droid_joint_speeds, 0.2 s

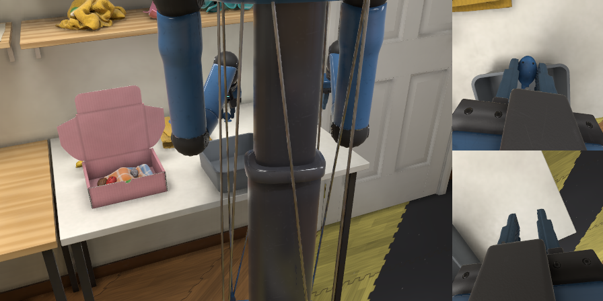R joints 10 -6 127 3 -101 -8, 442 -265 966, 34 0 -94, 0 -100 0, 29. L joints -23 -5 122 -9 -97 21, 442 95 950, 37 0 -93, 0 -100 0, 28. Torso joints 746. Base. Camera -985 176 1584, 88 -5 -48, -7 -100 -3

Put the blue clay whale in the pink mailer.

[-0.01, -0.01, 0.01, 0.00, 0.00, 0.00, 0.69, 0.00, -0.01, 0.01, 0.00, 0.00, 0.00, 0.72, 0.000, -0.084, 0.240, 0.22]
